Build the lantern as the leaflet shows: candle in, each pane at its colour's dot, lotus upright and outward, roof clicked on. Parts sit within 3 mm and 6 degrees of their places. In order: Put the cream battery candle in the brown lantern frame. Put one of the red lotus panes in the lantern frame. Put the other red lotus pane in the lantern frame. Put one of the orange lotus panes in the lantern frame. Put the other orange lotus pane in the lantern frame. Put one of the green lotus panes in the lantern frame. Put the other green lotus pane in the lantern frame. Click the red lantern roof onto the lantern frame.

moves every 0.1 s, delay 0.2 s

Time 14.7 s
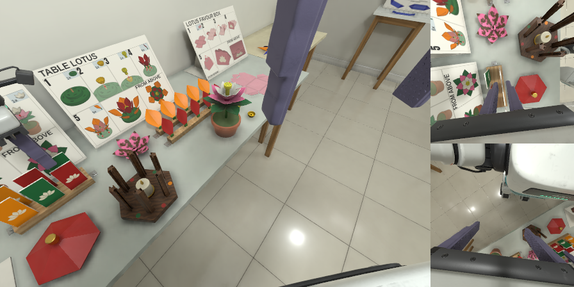C548 R530526286500600500402500481128e601482278 L392596320501600500579499438022e374516248

L500500504
L501501506500501500500
L501503507
L501510505
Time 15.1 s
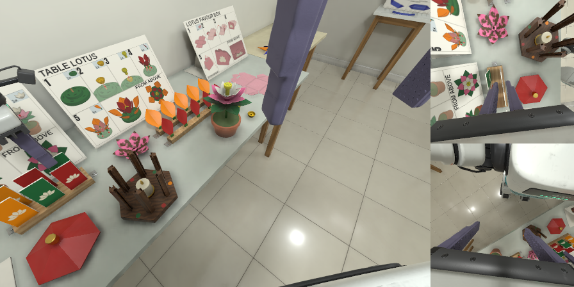C548 R530526286500600500402500481128e601482278 L393596321500600500578500438022e375516249

L500519502
L500527500
L500530500
L500525500
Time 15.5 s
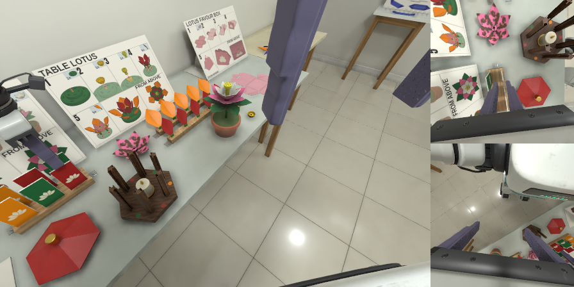C548 R530526286500600500402500481128e601482278 L393604322500600500578500438022e376519251

L500516500
L500508500
L500503500500500501478
hold
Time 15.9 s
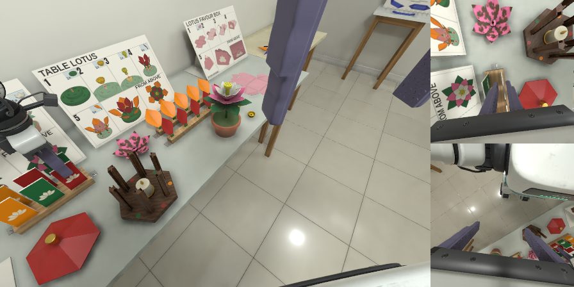C548 R530526286500600500402500481128e601482278 L393612322500600500578500438022e376522253

hold
hold
hold
hold
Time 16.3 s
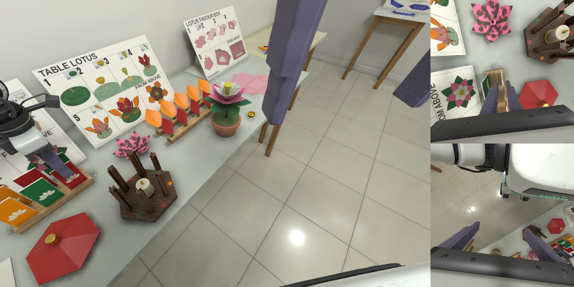C548 R530526286500600500402500481128e601482278 L393612322499600500578500438002e376522253

L500499500
L500494500
L500487500
L500469500e500486494
L501452500e501480492
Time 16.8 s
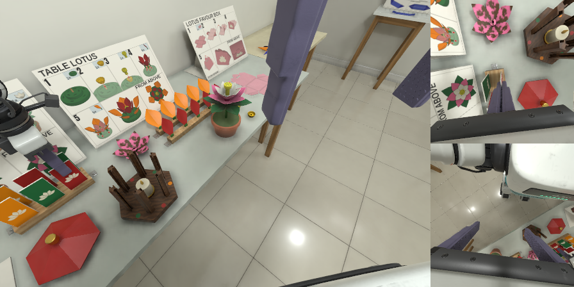C548 R530526286500600500402500481128e601482278 L393610322499600500578500438002e376521252

L501441500e502479493
L501439499e504480495
L503450499e505482497
L508465499
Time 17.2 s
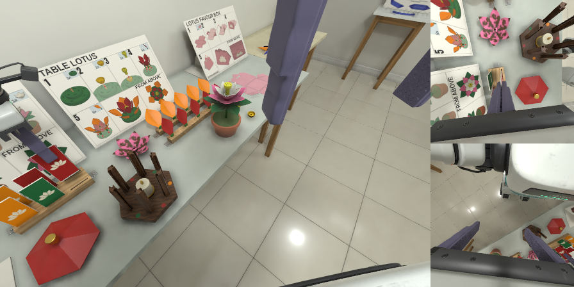C548 R530526286500600500402500481128e601482278 L393589322500600501578501438002e376512249

L523482495
L540494491500499500500
L555499488
L563500486500498499500e512487511
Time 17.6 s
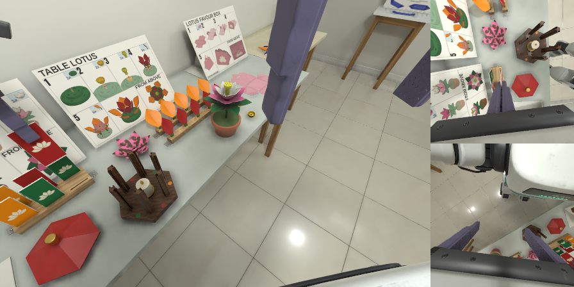C548 R530526286500600500402500481128e601482278 L400576321499600500578501438002e378508249

L566501485e516485515
L566501485499498499500e520486518
L566500485500498499500e524486521
L565500486e527486522
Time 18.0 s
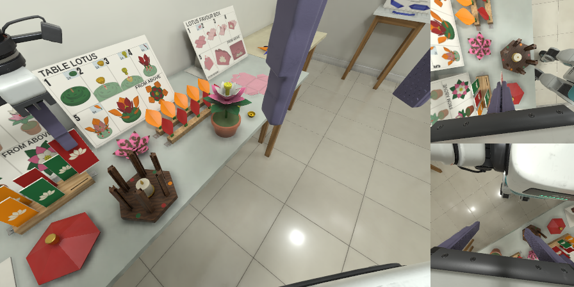C548 R530526286500600500402500481128e601482278 L428576315499600500580501440002e385502256

L558500487500499499500e527488521
L546501490e524491517
L528500494
L512500498500499499500
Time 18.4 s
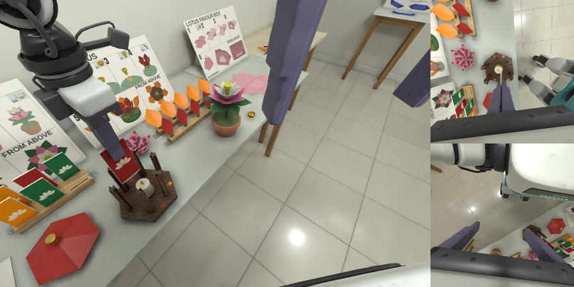C548 R530526286500600500402500481128e601482278 L454576309499600500581501441002e397496265

hold
hold
L500500500
hold
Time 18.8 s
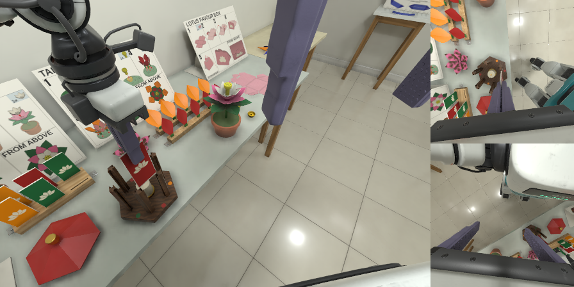C548 R530526286500600500402500481128e601482278 L459576308500600500582500442002e399495266

hold
L500501501
L500502501
L500504501
L500507500
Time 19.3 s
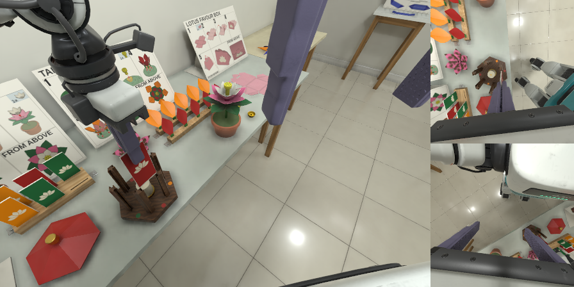C548 R530526286500600500402500481128e601482278 L459576308500600500582500442002e399496266

L500509500
L500511500
L500516500
L500522500500500499500
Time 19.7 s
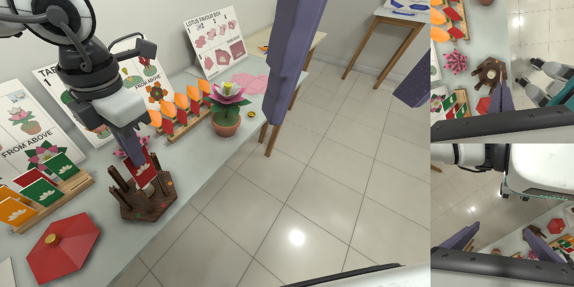C548 R530526286500600500402500481128e601482278 L459581308500600500582500442002e399497267

L500528500
L500534500
L500537500e503512509
L500536500
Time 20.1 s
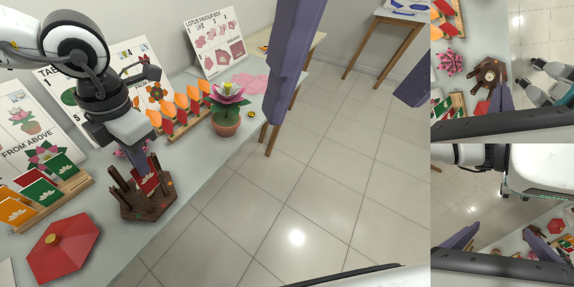C548 R530526286500600500402500481128e601482278 L459592308500600500582500442002e398502270

L501532500
L501526500
L500517499
L500508500
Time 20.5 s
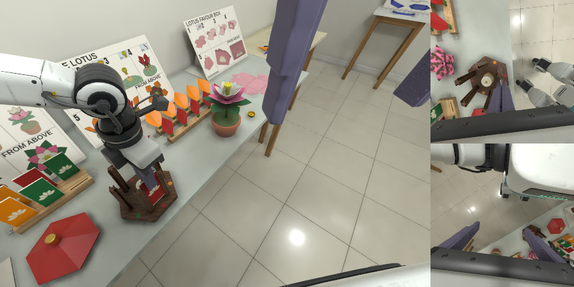C548 R530526286500600500402500481128e601482278 L460606308500600500582500442002e400508274

L500503500
hold
hold
L500500500500500500520
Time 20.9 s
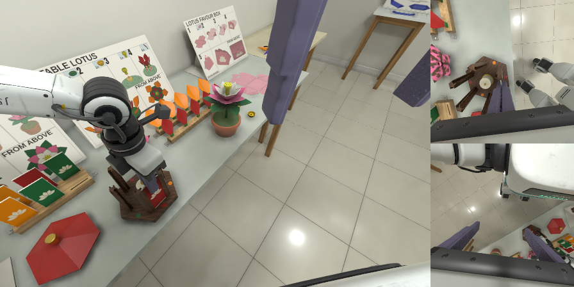C548 R530526286500600500402500481128e601482278 L459609308500600500582500442002e400509275

hold
hold
hold
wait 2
L500499500
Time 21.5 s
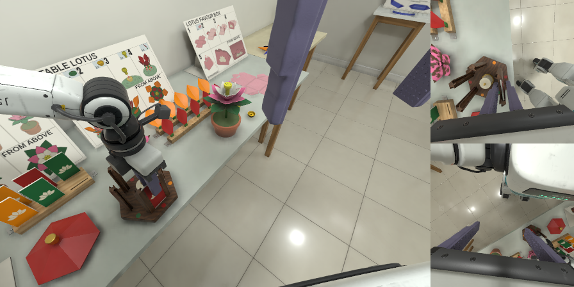C548 R530526286500600500402500481128e601482278 L459609308500600500582500442022e400509275

L500493500
L500485500
L500475500
L499469500500499500500
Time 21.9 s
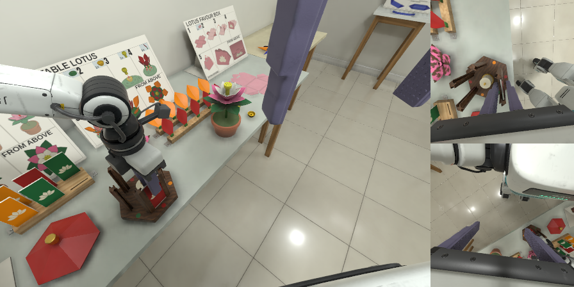C548 R530526286500600500402500481128e601482278 L459606308500600500582500442022e400507274

L494478500499493500500
L486491501499485500500
L473498503500474501500e488495487
L464499504500464501500e483495482
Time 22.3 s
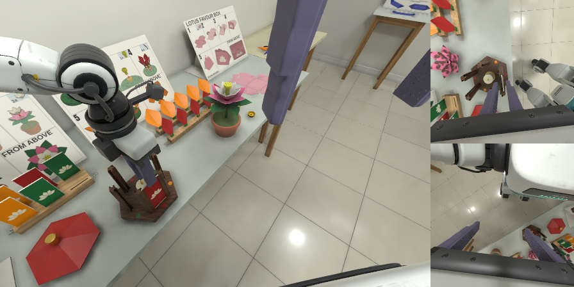C548 R530526286500600500402500481128e601482278 L456596308500600500588500452022e397504270

L460499504500459500500e481497480
L458500504500458500500e478505479
L458500505500457500500e477512480
L458501504500457501500e476518481
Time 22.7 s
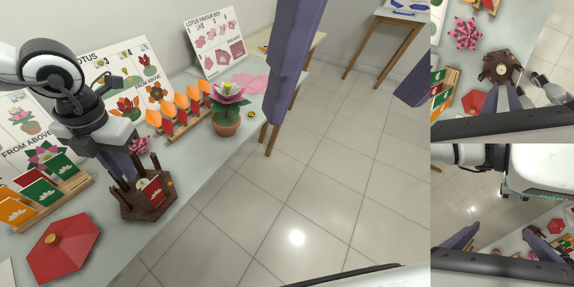C548 R530526286500600500402500481128e601482278 L442596310500600500600500501022e388503261

L457500504500457501500
L457500505500457501500e483513482
L458500505500457501500e485514483
L458500504500457501500e488510484
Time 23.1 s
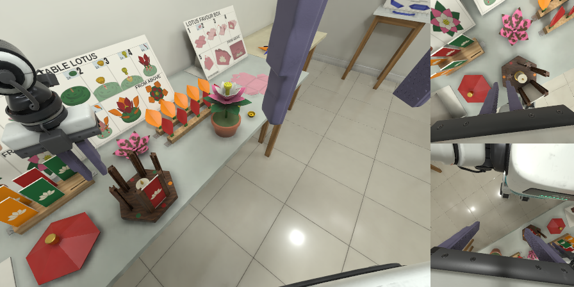C548 R530526286500600500402500481128e601482278 L423596312500600500578500563022e379510252

L457500504500457501500e489510485
L458500504500457500500e490512487
L458500504500457500500
L457500505500457501500
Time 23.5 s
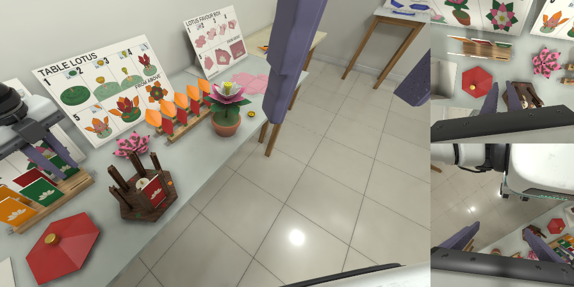C548 R530526286500600500402500481128e601482278 L404596313500600500523500597022e373515245

L458500505500457501500
L459500504500458501500
L461500504500461501500e497508497
L466500503500465501500
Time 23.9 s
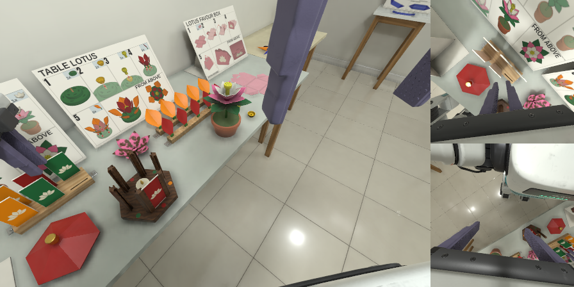C548 R530526286500600500402500481128e601482278 L383596315500600500451500587022e372517242

L476500503500476500500
L487500502500488500500
L496500501500496501500
L500500500500499501500
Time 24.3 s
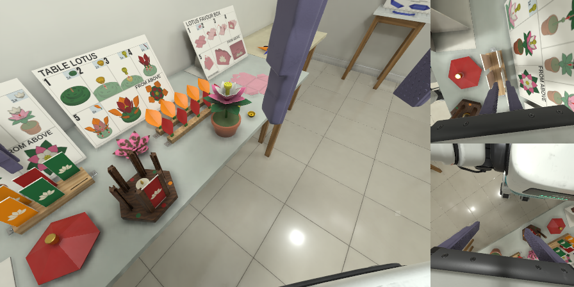C548 R530526286500600500402500481128e601482278 L373596316501600499423501564022e371520242

hold
hold
L499502500
L499507500
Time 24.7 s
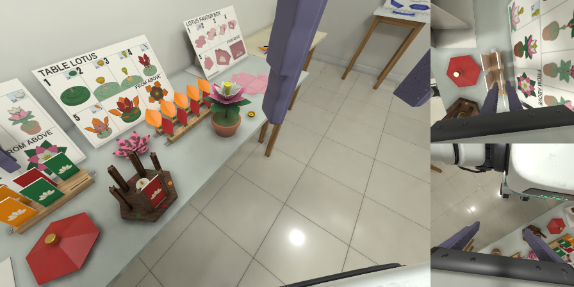C548 R530526286500600500402500481128e601482278 L372596316500600499422500562022e371520242

L500517500501500500500
L500526500
L500530500
L500528500
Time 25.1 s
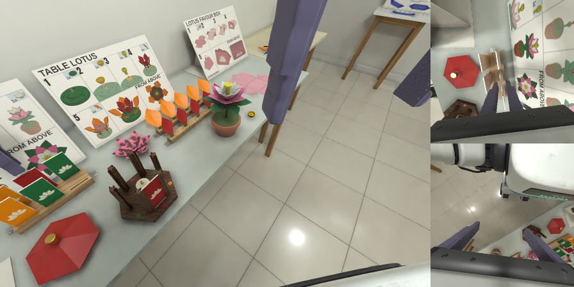C548 R530526286500600500402500481128e601482278 L372603316500600500422500562022e371522242

L500520500
L500510500500500500478
L500504500
hold
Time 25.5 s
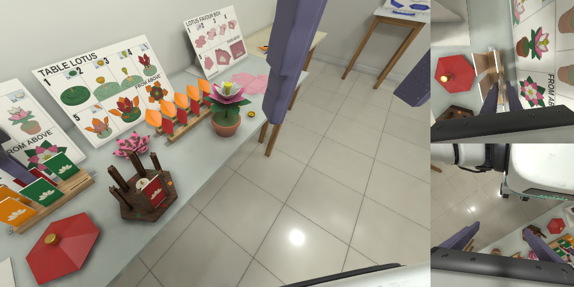C548 R530526286500600500402500481128e601482278 L372612316500600500422500562022e371525244

hold
hold
hold
L500499500
